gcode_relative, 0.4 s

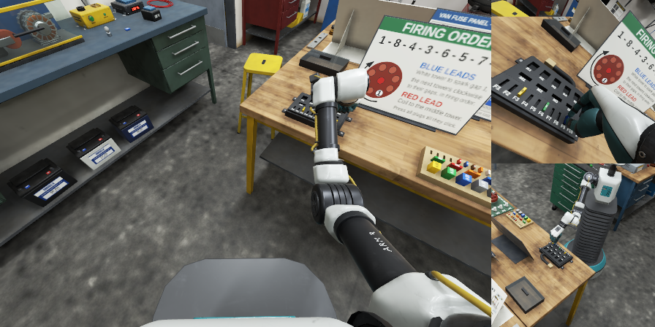R 656 -337 61, 5 -3 -100, 82 -58 6, 0, tips 15 39 124, 16 56 126, 6 42 73, -10 41 65, -21 39 59. Base. Camera 102 -4 531, 59 -1 -81, -1 -100 0

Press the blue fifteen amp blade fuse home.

G91 G1 X-2.3 Y-0.1 Z-11.5
M100 (index) -1.0 -0.3 -0.2
M100 (middle) 0.0 1.2 0.9
M100 (ring) 0.1 -1.1 0.8
